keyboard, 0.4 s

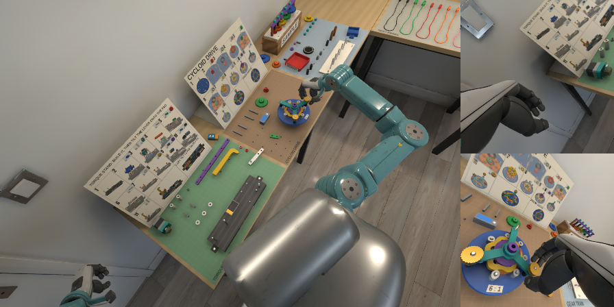R 231 826 694, 1 100 0, -49 1 87, 29, tips 15 25 124, 24 69 125, 7 69 125. L -496 773 2, 0 100 0, 63 -1 -78, 16, tips 15 -31 125, 24 -63 126, 7 -63 126. Base. Camera 916, -11 87 47, 99 13 0

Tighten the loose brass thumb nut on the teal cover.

R> f1 w1 q43
